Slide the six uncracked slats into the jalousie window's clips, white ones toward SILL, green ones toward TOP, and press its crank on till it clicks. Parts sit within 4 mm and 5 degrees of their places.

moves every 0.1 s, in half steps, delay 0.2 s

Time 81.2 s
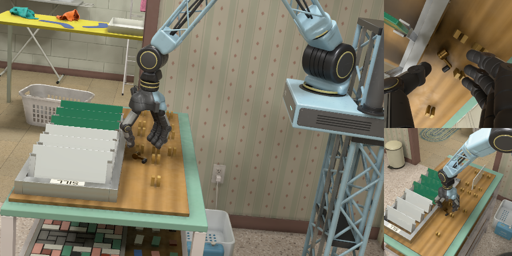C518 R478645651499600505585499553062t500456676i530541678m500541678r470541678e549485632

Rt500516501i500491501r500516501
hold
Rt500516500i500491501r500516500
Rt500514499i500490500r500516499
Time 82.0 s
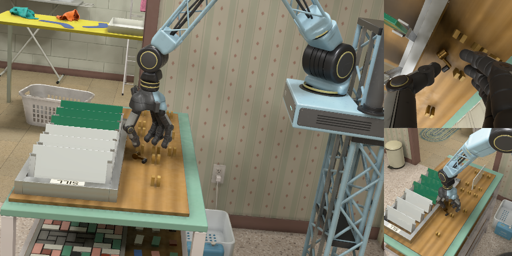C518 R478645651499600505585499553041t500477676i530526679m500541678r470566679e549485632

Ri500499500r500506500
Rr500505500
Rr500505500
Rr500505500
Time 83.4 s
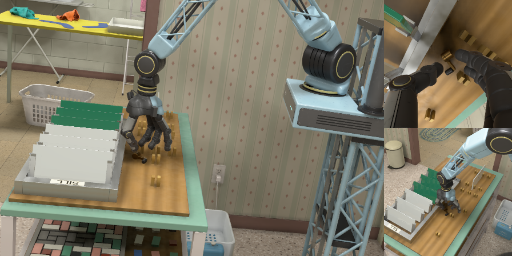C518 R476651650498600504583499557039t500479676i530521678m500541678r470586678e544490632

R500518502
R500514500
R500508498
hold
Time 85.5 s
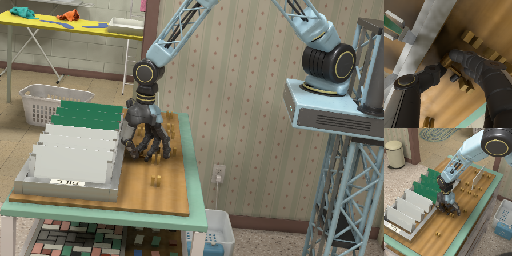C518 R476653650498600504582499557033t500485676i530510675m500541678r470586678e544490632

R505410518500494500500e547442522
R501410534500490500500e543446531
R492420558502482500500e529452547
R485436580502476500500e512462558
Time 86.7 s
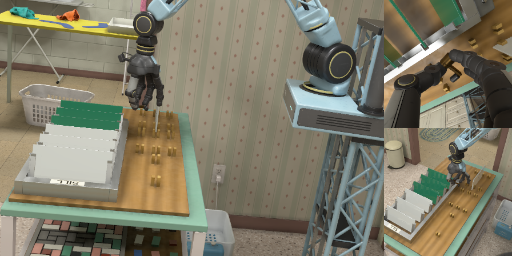C518 R467625694496600503547499588033t500485676i530510675m500541678r470586678e546474666

R449504604500466500500
R443504602500466502500
R439506598500468502500
R433508594500470502500
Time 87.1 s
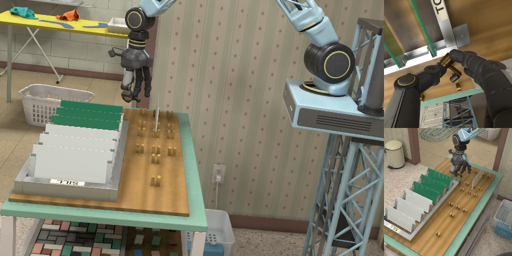C518 R455626718496600502522499597032t500485676i530510675m500541678r470586678e538478681

R427510588500470502500
R423512584500470502500
R419514581500470502500
R415516577500470502500
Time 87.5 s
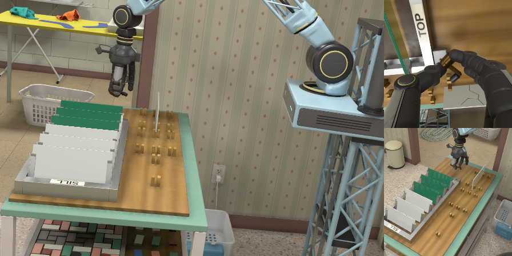C518 R442627733496600501504499600032t500485676i530510675m500541678r470586678e529488694

R413518577502472502500
R414522573502472502500
R418532571500474502500
R422544570500474502500
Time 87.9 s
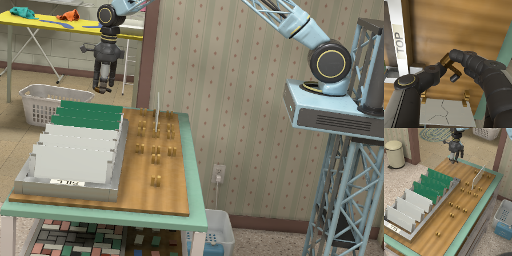C518 R425631749496600501483498599032t500485676i530510675m500541678r470586678e519504707

R432558560500478502500
R447566544500482502500
R467572527500490502500
R484570513
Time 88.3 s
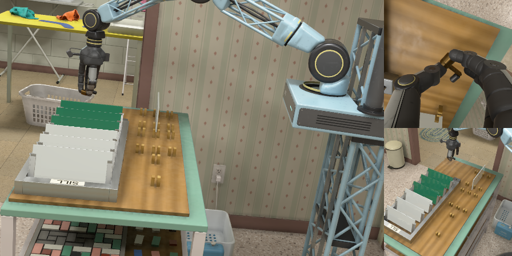C518 R411642762496600500467499595032t500485676i530510675m500541678r470586678e511527719

R494554504502498502500
R498538498
R498524498500500502500
R500520500
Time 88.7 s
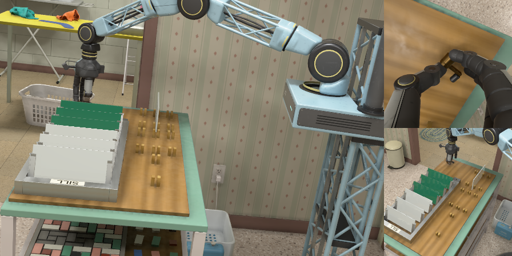C518 R409653763496600500465499594032t500485676i530510675m500541678r470586678e509537721

hold
hold
R500498498
hold
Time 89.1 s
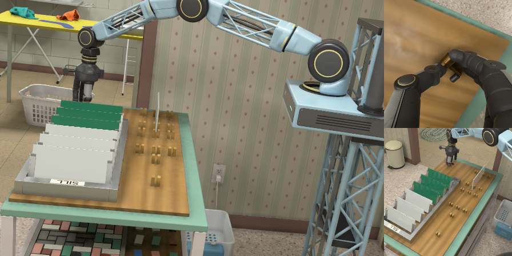C518 R409656763495600500465499594032t500485676i530510675m500541678r470586678e508538721

hold
Rt500500499i500495499
Rt500499500i500499500
Ri500501500
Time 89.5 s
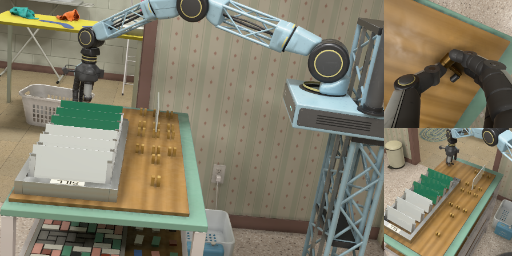C518 R409656763495600500465499594033t500485676i530510675m500541678r470586678e508538721

Rm500501500r500501500
Rt500500499i500500499m500502500r500502500
R502494500i500500499m500503500r500503500
R500478500t500495499i500504499m500506500r500503500
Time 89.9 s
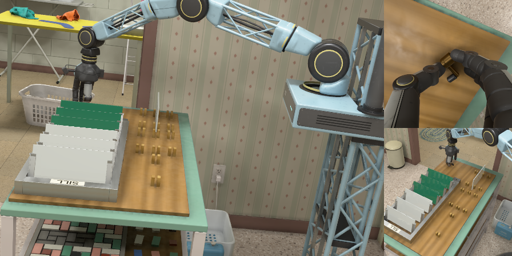C518 R409656763495600500465499594035t500483677i530513676m500542678r470588678e508538721

R500460500t500488499i500515501m500508500
R500454500502502506500t500480499i500519501m500509500
R500456500504504512500i500522502m500505500
R502466500505508522500t500486500i500517501m500502500
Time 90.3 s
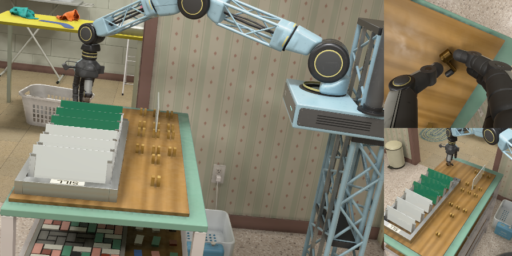C518 R409650763494600500466498594053t500473676i530524676m500549678r470591678e510533721

R500476500507512532500t500489500i500511501m500499500
R502486498507514538500m500498500
R502492498509514538500m500497500
R502494500509514538500m500497500
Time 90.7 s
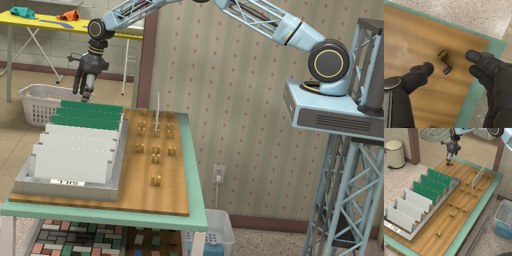C518 R408644763474596505474488596069t500459676i530541678m500551678r470591678e515517718

R500496500509514538500m500497500
R500496500507514540500m500497500
R500496498507514540500m500497500r500499500
R500496500509514540500m500497500
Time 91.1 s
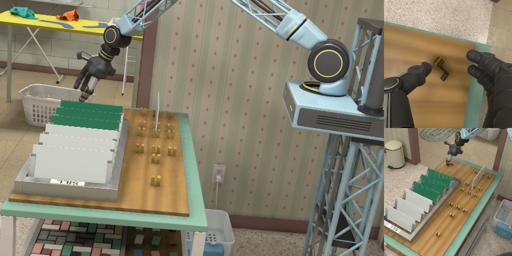C518 R408643763450586514488477597068t500457676i530541678m500548678r470591678e521507721

R500498500509514538500m500497500r500498500
R498502500509514538500m500496500r500498500
R498504500507514540500r500497500
R496510498507512540500m500497500r500497500
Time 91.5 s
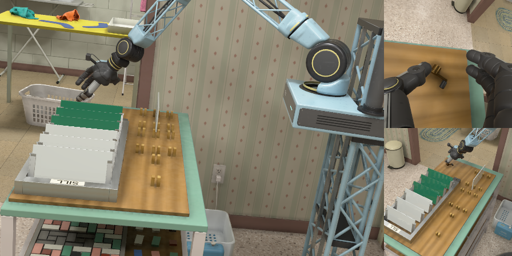C518 R407642764432569525505470595064t500457676i530541678m500544678r470588678e526506732

R496516500507512538500
R496526500505510528500r500498500
R498528498503506518500r500498500
R500518500502502510500r500497500
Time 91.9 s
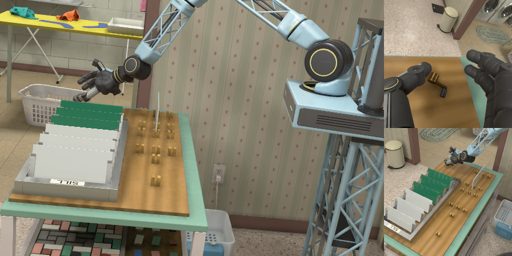C518 R407645763420549534520468593062t500457676i530541678m500542678r470585678e526515742

Rr500497500
Rr500497500
hold
Rr500498500
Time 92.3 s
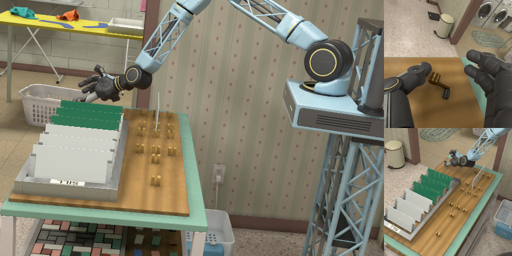C518 R407647763418545535522469592062t500457676i530541678m500542678r470581678e525518744

Rr500497500
hold
Rr500497500
Rr500498500
Rr500497500
Rr500497500
Rr500497500
Rr500497500
Rr500497500
Rr500497500
Rr500497500
Rr500497500
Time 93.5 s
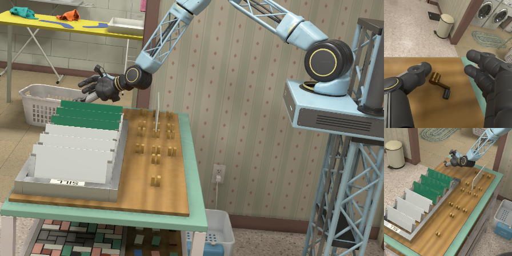C518 R407647763418546535522469592062t500456676i530541678m500542678r470570678e525518744

Rr500497500
Rr500497500
Rr500497500
Rr500497500
Rr500497500
Rr500497500
Rr500497500
Rr500496500
hold
Rr500497500
Rr500497500
Rr500497500
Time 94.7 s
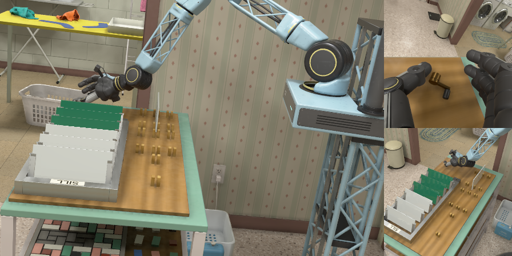C518 R407647763418546535522469592062t500456676i530541678m500542678r470559678e525518744

Rr500496500
hold
Rt500501500i500499500m500499500r500499500
R500500498500506500500t500504500i500496500m500495500r500497500
R500502494500514500500t500505500i500495500r500494500
R498504490500518500500r500490500
R500508490500518500500r500489500
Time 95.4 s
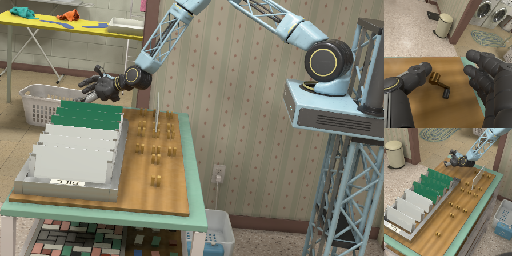C518 R407647763420546539526469591056t500459676i530539678m500539678r470555678e524518742

R502514496502516498500r500488500
R502518496502512498500r500488500
R500520496t500504500i500498500m500497500r500500499
R500522498t500501500i500499500m500499500r500499500
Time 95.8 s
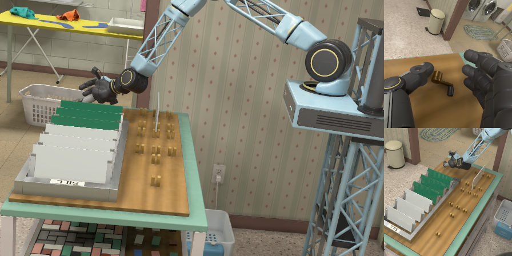C518 R407650762425546547536468588053t500461676i530537678m500537678r470542678e520520736

R502522502i500500501r500498500
R500520500t500499500i500501500r500495500
R500512500
R500504500t500499500
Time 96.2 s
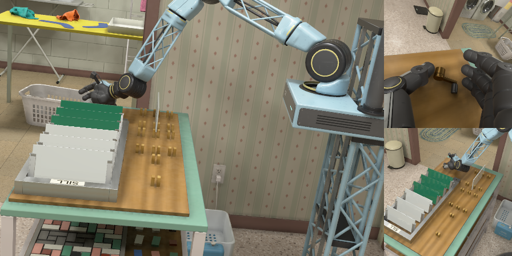C518 R407654762425546548536468588050t500462676i530536678m500536678r470539678e518524735

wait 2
R500502500t500503500i500497500m500497500r500498500
Rt500505500i500495500m500494500r500494500
Rr500491500
Rt500505500i500495500m500494500r500496500
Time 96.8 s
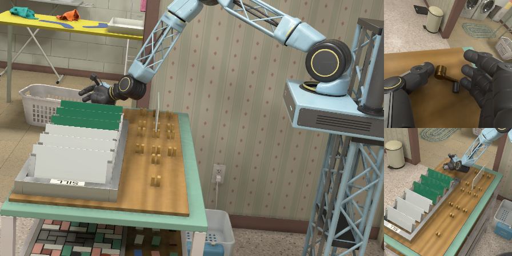C518 R407655762425546548536468588049t500462676i530536678m500535678r470537678e518525735

Rt500505500i500495500r500495500
Rt500501500i500501500m500499500r500499500
Rt500509498i500497499m500496499r500493499
R500502500t500518494i500492498m500491497r500488497
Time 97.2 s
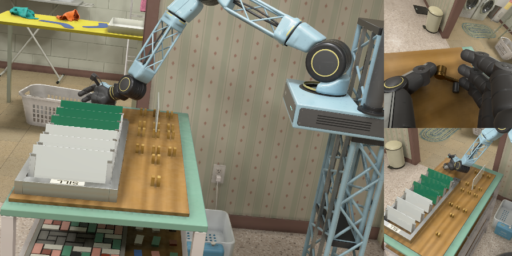C518 R407655762425546548536468587038t500467676i530530678m500528678r470534678e518525735

Rt500525491i500487497m500487496r500483496
Rt500521492i500490497m500491497
R500502502t500518494i500493498m500493498
R500494502t500512496i500499500m500498500r500481496
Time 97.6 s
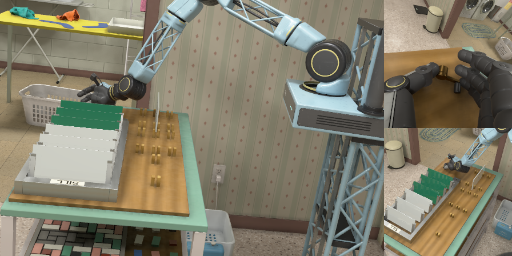C518 R407655762425546548536468587022t500474674i530521676m500519675r470537679e518525735

R500480502t500508498i500502501m500502501r500483496
R502464500498500500500t500504500i500505502m500505502r500485497
R504452494494502498500t500499501i500507503m500507503r500488498
R512454488488504490500t500498500i500507502m500507502r500490498
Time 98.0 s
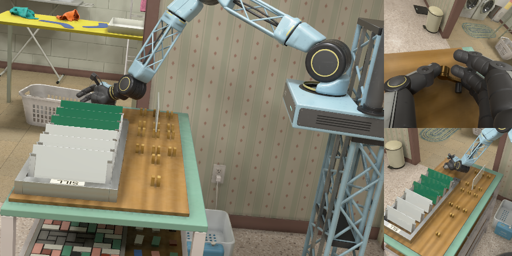C518 R407652762425546548536468588020t500474675i530520676m500517675r470537679e519522735

R521462483483506481500t500499500
R531474475477506475500
R533482471473508473500t500504499m500501500r500491499
R531488473475508475500t500509498i500498500m500498500r500490499
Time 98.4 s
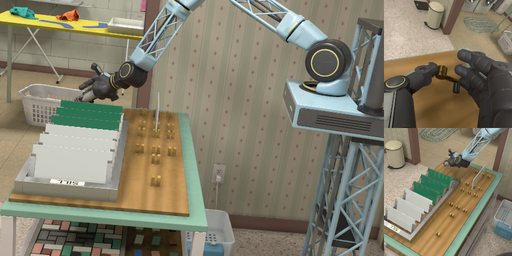C518 R410645760431556545537473589032t500469676i530526678m500524677r470534678e524509731

R525494475479508477500t500514496i500495499m500495499r500488498
R525498481481506479500r500488497e496468428
R519496483483506483500t500511497r500489497e491474418
R516494487486506486500t500507498i500501500m500501500r500490497e494480434
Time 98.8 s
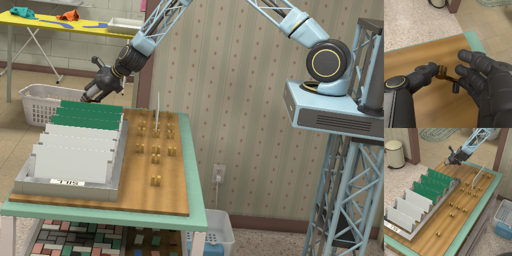C518 R417644754443573538538482591028t500470676i530524677m500521677r470534679e525500721

R512494488490504488500t500503500m500502501r500490498e499488466
R514498490490504490500t500502500i500503501m500503501r500491498e506492504
R514500490490504490500t500501500i500503501m500503501r500492499e513494536
R514498490488504490500i500503501e520496559
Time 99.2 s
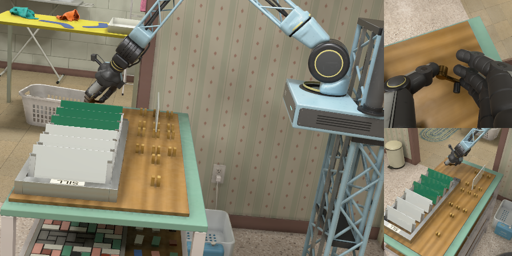C518 R420643751451581532539487591027t500470676i530523677m500521677r470535679e525497713

R518498487484504485500t500502499m500502500e526502577
R523496483481506481500t500502499i500502500r500494499e529506585
R529494479477508477500m500501500e529512589
R531496475473508475500t500504499i500500499r500493498e529520593
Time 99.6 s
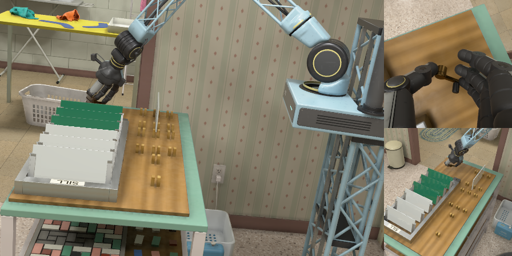C518 R423643749459587527541492591032t500468676i530526678m500524678r470533679e530497726

R533496473471508473500t500508498i500498500m500498500r500492498e527530597
R535496473471508471500t500511497i500496499m500497499r500490497e523540593
R535494475471508471500t500512497m500496499e517542579
R535496473469508471500t500509497m500498499r500491498
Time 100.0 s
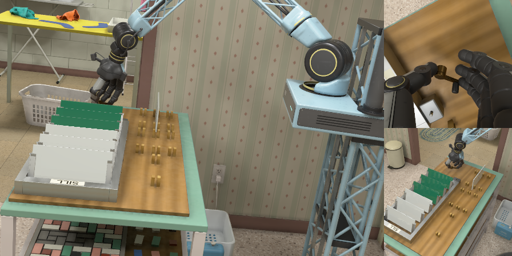C518 R430642743476596512546500589031t500469676i530526677m500523677r470533679e535502743

R535496473469510471500t500506498i500500501
R535498475469510471500t500504499i500501500m500501500r500491498e506556558
R535498475471510473500m500502501e508568566
R535500477471510473500t500503499i500501500r500492498e510582572
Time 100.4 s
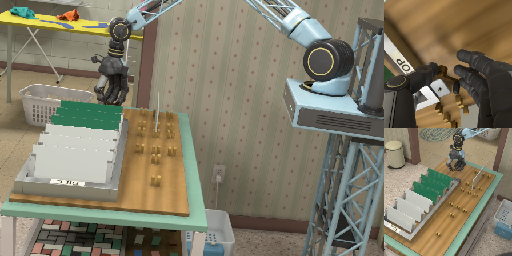C518 R437641737495600493553508585027t500470676i530524677m500521676r470535679e536510755

R535502477471508471500e508588566
R535506477473508471500t500504499e504592558
R531510479477508475500t500506499r500490498e505582546
R522514487483506483500t500507498m500499500e499568532
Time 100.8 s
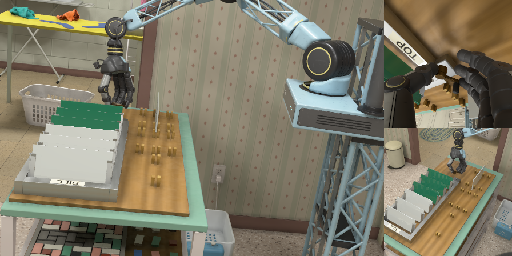C518 R445641731513596473559514579030t500469676i530525677m500522677r470534678e538526767

R512514492488504490500e499548520
R506510496r500492499
Rt500506499m500501500
Rt500505499m500501500
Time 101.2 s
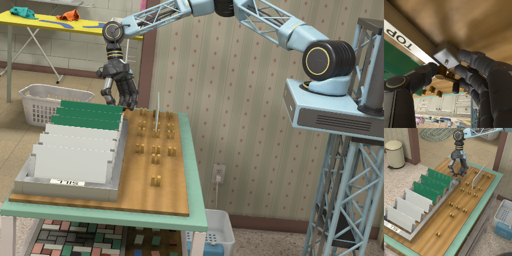C518 R449643729521590463564516575029t500470676i530525677m500522677r470534678e539536772

Rt500504499
R500500500500500498500t500503499i500501500m500501500r500492498
R500504500498500496500
R502508500496500492500
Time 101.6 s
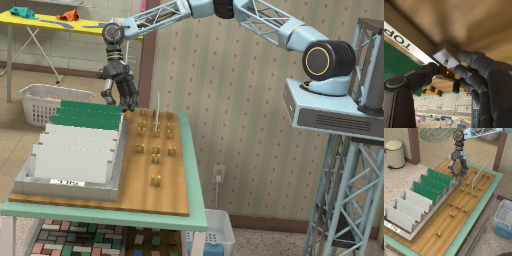C518 R449644729521590463564516575029t500470676i530525677m500522677r470534679e539536772

R504512500496500488500t500505499r500491498
R506512500496498486500t500507498i500499500m500499500r500490498e484538495
R504510500496498490500t500508498i500498500m500498500e492542504
R502508500e498534508
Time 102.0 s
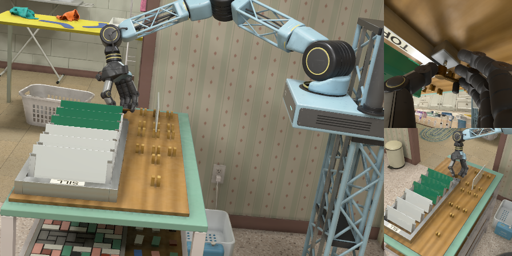C518 R450646728528587461565513575031t500469676i530525677m500523677r470533679e536541771

R502506502498502498500i500499500r500491498
R502504498t500506499m500501500r500492498
R500506500t500504499i500501500
R500508500t500503499i500502500m500502500r500493498
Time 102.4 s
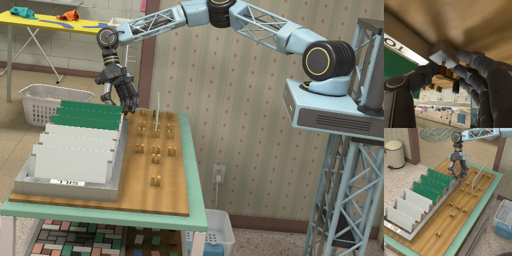C518 R450647729530586459566512574028t500470676i530524677m500521677r470534679e536546772

R500510500
R500512500r500493499
R500508500t500506499i500499500m500499500r500491499
Rt500509498i500498500m500498500r500490498
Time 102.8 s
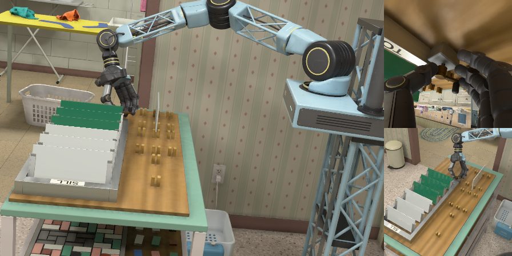C518 R450649729530586459566512574031t500469676i530525677m500523677r470533678e535547772

Rr500489498
Rt500508498r500491498
Rt500505499i500501500m500501500r500492498
R500500500t500503499i500501500m500501500r500495499
